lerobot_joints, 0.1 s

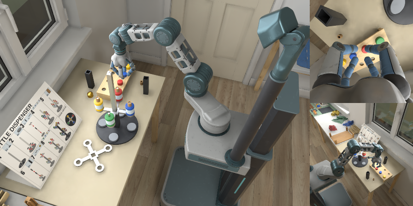R joints 42 -31 34 89 2 59 -24, 605 -196 148, -2 -1 -100, 98 20 -3, 34, tips 0 -26 157, 26 0 157, 0 26 157, -26 0 157. Torso joints 583. Base. Camera 136 819 1281, 16 -60 -78, -96 -29 2
{"j1.pos": 41.7, "j2.pos": -31.0, "j3.pos": 33.5, "j4.pos": 89.0, "j5.pos": 1.7, "j6.pos": 58.7, "j7.pos": -23.5, "grip.pos": 21, "thumb_x.pos": 0.0, "thumb_y.pos": -26.4, "thumb_z.pos": 157.3, "index_x.pos": 26.2, "index_y.pos": 0.0, "index_z.pos": 157.4, "middle_x.pos": 0.0, "middle_y.pos": 26.2, "middle_z.pos": 157.2, "ring_x.pos": -26.3, "ring_y.pos": 0.0, "ring_z.pos": 157.3, "t1.pos": 582.8, "forward.pos": 0.0, "left.pos": 0.0, "turn_left.pos": 0.0}

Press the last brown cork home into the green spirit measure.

{"j1.pos": 46.6, "j2.pos": -32.4, "j3.pos": 33.8, "j4.pos": 96.2, "j5.pos": 1.0, "j6.pos": 50.6, "j7.pos": -27.0, "grip.pos": 21, "thumb_x.pos": 0.0, "thumb_y.pos": -25.9, "thumb_z.pos": 156.7, "index_x.pos": 25.6, "index_y.pos": 0.0, "index_z.pos": 156.7, "middle_x.pos": 0.0, "middle_y.pos": 26.3, "middle_z.pos": 157.1, "ring_x.pos": -26.1, "ring_y.pos": 0.0, "ring_z.pos": 157.0, "t1.pos": 583.5, "forward.pos": 0.0, "left.pos": 0.0, "turn_left.pos": 0.0}
